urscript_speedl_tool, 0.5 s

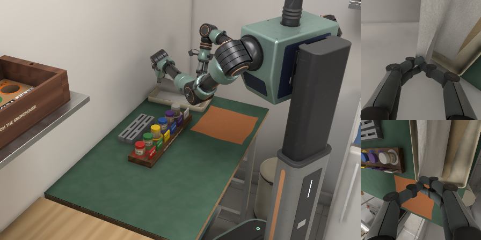R 111 966 1887, -17 91 -38, 34 42 84, 0, tips 0 -4 142, 12 6 145, -12 4 145. L -79 983 1952, -1 71 70, -19 69 -70, 0, tips 0 6 142, 12 -2 144, -12 -5 145. Base. Camera 1106, 1 54 84, 100 -2 0

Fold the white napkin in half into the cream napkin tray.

speedl(in_tool([-0.003, 0.041, -0.014, -0.03, -0.01, 0.00]), a=5) # right
rq_move(255) # right
set_thumb([0.000, 0.000, 0.000]) # right
set_index([0.000, 0.000, 0.000]) # right
set_middle([0.000, 0.000, 0.000]) # right
speedl(in_tool([0.013, -0.028, 0.035, -0.06, 0.15, 0.08]), a=5) # left
rq_move(255) # left
set_thumb([0.000, 0.000, 0.000]) # left
set_index([0.000, 0.000, 0.000]) # left
set_middle([0.000, 0.000, 0.000]) # left
set_base([0.000, 0.000, 0.000])
